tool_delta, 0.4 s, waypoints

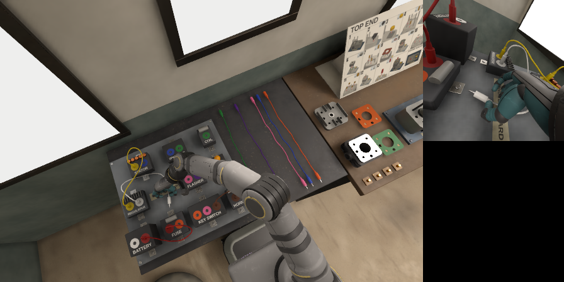R -232 886 116, 3 93 -37, -100 1 -7, 13, tips 15 21 91, 18 57 92, 6 37 59. Base. Camera 901, -6 93 36, 100 6 0

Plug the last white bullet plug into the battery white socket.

R501499496500500500499t500500500i497500500m499500503 B500500500
